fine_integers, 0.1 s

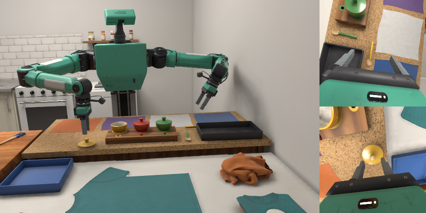R 623 -193 77, 1 -1 -100, 100 -10 1, 50. L 492 407 130, -4 -50 -86, -100 10 -1, 110. Base. Camera 1919 -21 503, -96 14 -25, 15 99 -3
62284,-19336,7727,23196,21018,63,4976,49220,40722,12960,18200,-20087,5024,11000,0,0,0

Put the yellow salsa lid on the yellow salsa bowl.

62281,-19308,5759,23262,21078,-6,4976,49222,40706,12967,18199,-20091,5024,11000,-1,3,2
